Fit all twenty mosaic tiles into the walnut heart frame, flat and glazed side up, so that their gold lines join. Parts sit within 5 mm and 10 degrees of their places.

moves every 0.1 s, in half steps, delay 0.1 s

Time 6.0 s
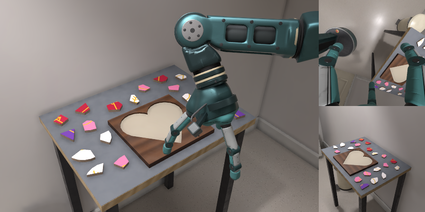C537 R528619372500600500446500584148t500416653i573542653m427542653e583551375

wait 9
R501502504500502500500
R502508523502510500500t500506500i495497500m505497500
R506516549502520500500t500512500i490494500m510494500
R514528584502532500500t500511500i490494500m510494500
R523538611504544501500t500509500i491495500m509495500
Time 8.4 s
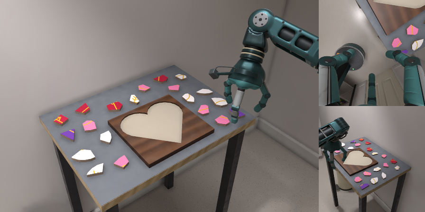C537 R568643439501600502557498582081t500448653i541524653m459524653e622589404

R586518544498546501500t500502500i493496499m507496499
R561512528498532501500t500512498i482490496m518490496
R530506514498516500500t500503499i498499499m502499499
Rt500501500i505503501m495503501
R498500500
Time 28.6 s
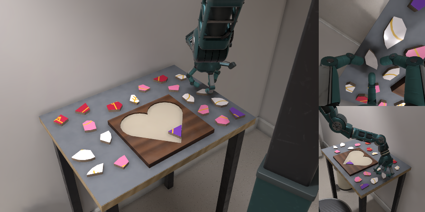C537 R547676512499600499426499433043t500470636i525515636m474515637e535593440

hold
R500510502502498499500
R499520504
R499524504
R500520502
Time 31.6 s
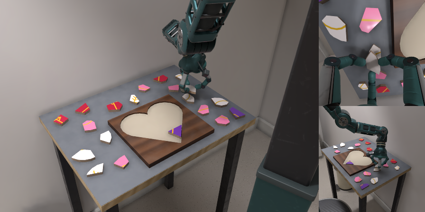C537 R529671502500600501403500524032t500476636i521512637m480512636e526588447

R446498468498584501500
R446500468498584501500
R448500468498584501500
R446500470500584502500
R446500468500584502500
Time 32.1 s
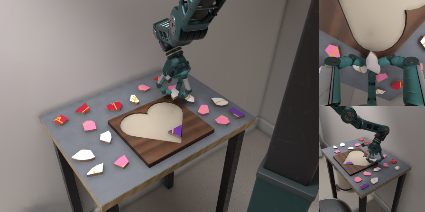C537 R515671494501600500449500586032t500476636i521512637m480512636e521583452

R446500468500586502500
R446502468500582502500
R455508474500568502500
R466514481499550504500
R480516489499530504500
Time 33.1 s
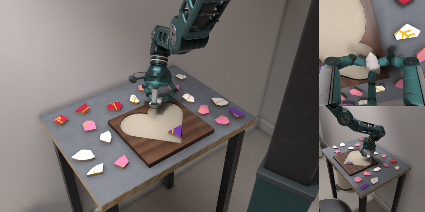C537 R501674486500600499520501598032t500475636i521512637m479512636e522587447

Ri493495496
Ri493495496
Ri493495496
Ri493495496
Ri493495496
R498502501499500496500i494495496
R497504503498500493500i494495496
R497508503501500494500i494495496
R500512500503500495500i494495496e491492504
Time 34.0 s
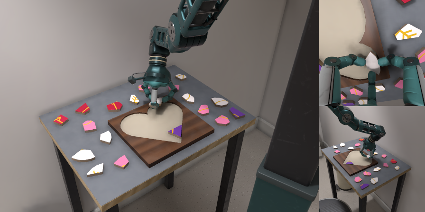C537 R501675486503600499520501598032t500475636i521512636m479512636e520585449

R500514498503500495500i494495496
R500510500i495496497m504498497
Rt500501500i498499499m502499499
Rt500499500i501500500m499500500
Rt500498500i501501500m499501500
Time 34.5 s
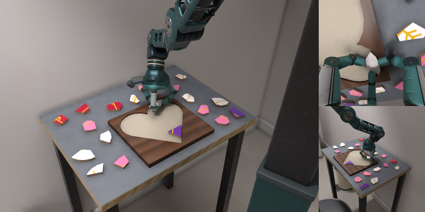C537 R501677486506600501520498598032t500475636i521512636m479512636e519583450

Rt500497500i502501500m498501500
Rt500498500m498501500
Rm498501500
hold
hold
R500492500499500506500
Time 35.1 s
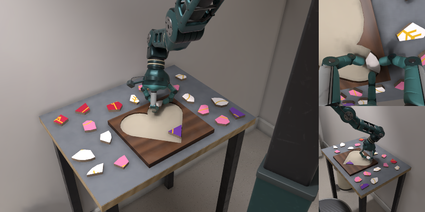C537 R501677486506600501520498598038t500472636i524514637m477514636e519584450

R500482500497502512500
R497478503499512510500
R490478506501526504500
R479484511500550500500
R469490515498572500500
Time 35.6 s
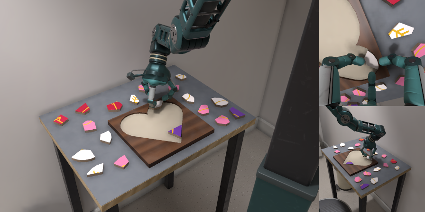C537 R499672487500600500541500591038t500472636i524514637m477514636e523587446

R464494520500582500500
R464498520500586500500
R465500516500586500500
R465500516500586500500
R465500518502586500500
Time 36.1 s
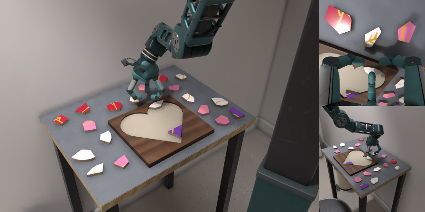C537 R489672492500600499594500534038t500472636i524514637m476514636e524591440

R465500518502586500500
R465502518500586500500
R465506516500584500500
R470512513502570500500
R477516511502552500500
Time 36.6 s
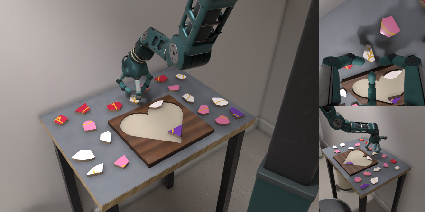C537 R479673497500600499591500458038t500472636i524514637m476514636e521594433

R486516507502532500500
R495514503500514500500
R500510500500504500500
hold
R500500498
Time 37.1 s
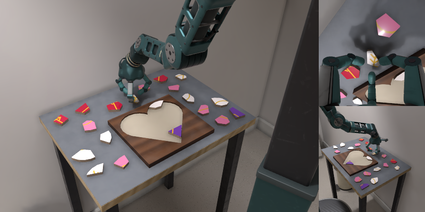C537 R477676498500600500583500445038t500472636i524514637m476514636e519593434

hold
hold
hold
R500510502
R501520502500500498500
R501522502
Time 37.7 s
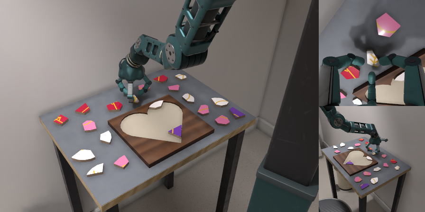C537 R478678498500600500583500445038t500472636i524514637m476514636e519593435

R500520500
R500514500
R500504500
hold
Rt500504500i497499500m502499500
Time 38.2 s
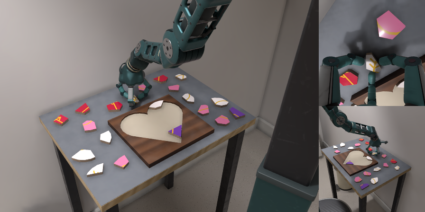C537 R478681498500600500583500445038t500472636i524514637m476514636e518592437

Rt500506500i493496500m507496500
Rm509495500
Rt500504500m504497500
Rt500499500i498499499m501499499
Rt500501498i495497496m504498496
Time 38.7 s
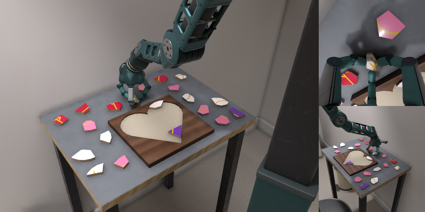C537 R478681498500600500583500445028t500478637i519511638m481511638e518592437

Rt500503497i492495495m507496495
Rt500503498i494497496m506497496
hold
hold
R500478500
R500458500500500502500
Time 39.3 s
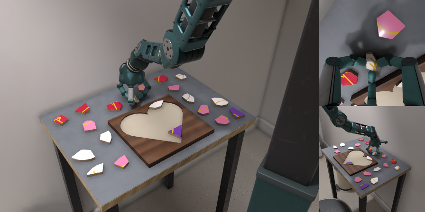C537 R478681498500600500584500445028t500477636i519511636m481511637e518592435

R507460496
R519470490500502500500
R547478477500506500500
R577482464500512500500
R598490455498516500500i494496497m506496496
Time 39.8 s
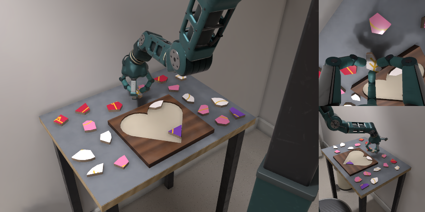C537 R485671495499600500582501442028t500477636i519511636m481511637e527598423

R601498453498518500500t500504498i493496496m507495495
R582508461500516498500t500504497m508495494
R559516472500512498500i492495495
R533518486t500503498i493496496m507496495
R514514495500504500500t500502499i494496497m505497497
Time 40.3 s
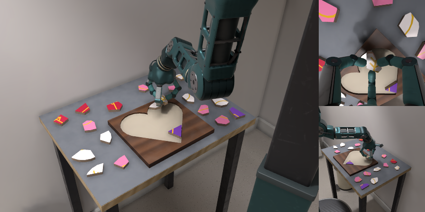C537 R507673484499600500573500432028t500478635i519511636m481511636e534601409

R504508499i493496496m506496496
R502502499499500498500t500503499i492495496m507496496
R500500500t500504498i492495495m507495495
R498500500500500500500i492495495
Ri492494495
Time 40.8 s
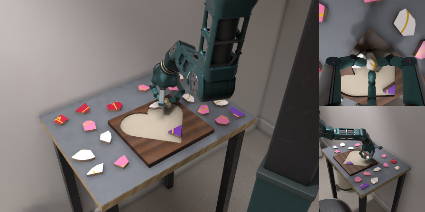C537 R508674484500600500572500431027t500478636i519511637m481511636e534601409

hold
hold
R500500500515498500500
R502502500525496500500
R501508496521496505500
R500512498512500509500
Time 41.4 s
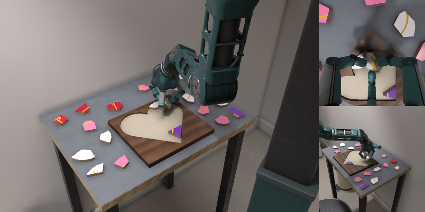C537 R508675485499599511573508433027t500478636i519511637m481511636e535602403

R502512500
R501512502501500502500t500503499i494496496m505497497
R500508502t500501500i498498499m502499499
Rt500499500i501500500m499500500
Ri501501500m499501500
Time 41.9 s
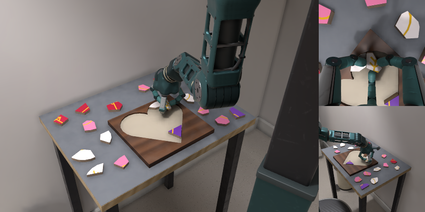C537 R508677485495599515573513433028t500478636i519511637m481511636e535602403

Rt500497500i502501500m498501500
Rt500498500i503501500m497502500
hold
hold
hold
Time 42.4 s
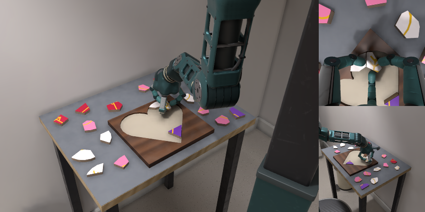C537 R508677485495599515573513433034t500475636i522513637m478513636e535602403

hold
R500492502483500494500
R501484502469498490500t500497500i502501499m498501500
R516476502479494495500t500495500i504502499m496502500
R538476497492488498500i503502500
R575482490498478500500
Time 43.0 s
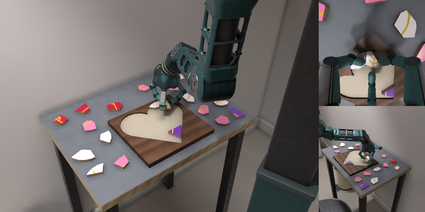C537 R510674484499600500575501434040t500472636i524514636m476514636e535601409

R605490485500468500500
R620496483500464500500
R621500485500466498500
R623502488499466498500
R623502488499466498500
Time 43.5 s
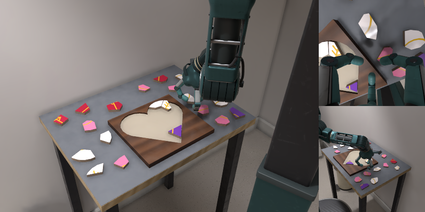C537 R540672480499600500591501459043t500470636i525515636m474515636e540601412

R626502484499466498500
R622504483498466500500
R596510487498472500500
R566518492499480498500
R536520497499490498500
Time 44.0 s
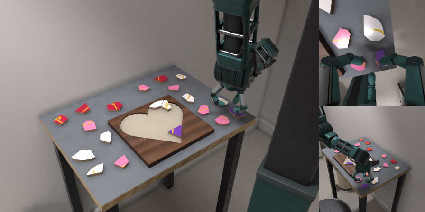C537 R570673476499600500599501487043t500470636i525515636m474515636e552597423

R515514500499496498500
hold
R498502500
hold
hold
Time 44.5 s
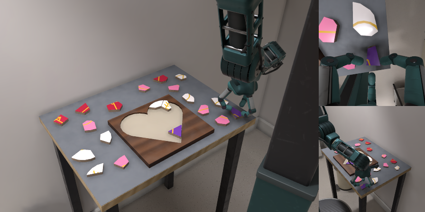C537 R573676476500600500600500491043t500470636i525515636m474515636e554596424

hold
R501510504
R502522507
R501524504502500500500
R500520500
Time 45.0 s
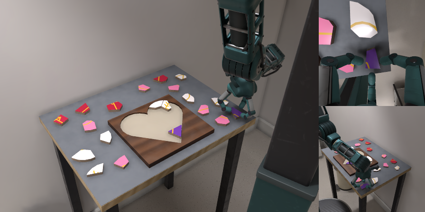C537 R573680477500600500600500491043t500470636i525515636m474515636e555595426

R500512500
hold
hold
Ri498499500m502499500
Rt500505500i493496500m507496500
Rt500506500i491495500m509495500
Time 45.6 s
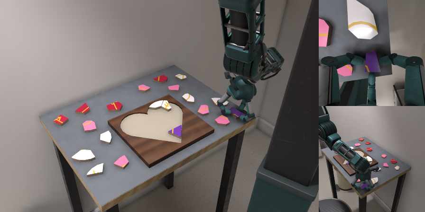C537 R573681477500600500600500491039t500471636i523514637m476514636e556595427

Rt500510500i496497500m504498500
Rt500500501i500500499m499500500
Rt500500498i496498497m503498497
Rt500502497i492496495m507496496
Rt500504497i491495495m509495495
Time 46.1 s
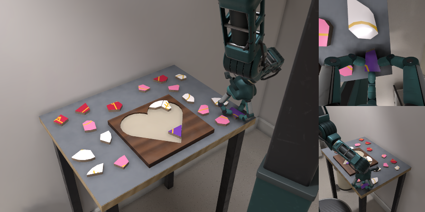C537 R573681477500600500600500491032t500474636i520512636m480511636e556595427

Rt500505497m507496496
hold
Rm507496497
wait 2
R500478500
R500458500
R497458497503496497500
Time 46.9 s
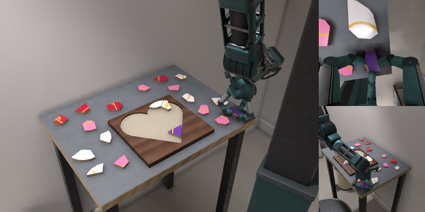C537 R573678477500600500600500491031t500474636i520512636m481511636e554596425

R491466494508488494500
R477468486517466490500
R462466478525444484500
R454470472531432477500
R450476469532428471500
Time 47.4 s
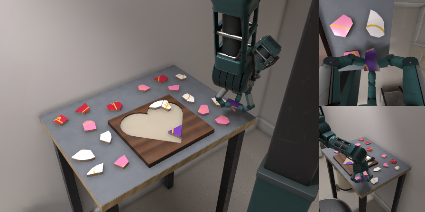C537 R567668474508598517597489521031t500474636i520512636m481511636e543601410

R448482468526424470500
R450488469518422469500
R450494471507420471500
R449498473499420471500
R447500472495418472500
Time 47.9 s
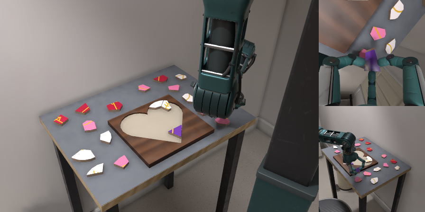C537 R553664466511590542551459576031t500474636i520512636m481511636e533602392

R447500472493418471500i492494495m506496497
R450500471495418472500i492494495
R450500471497418472500i492494495
R452500471497418472500t500506497i492494496m505497497
R451502473494416474500i493494496
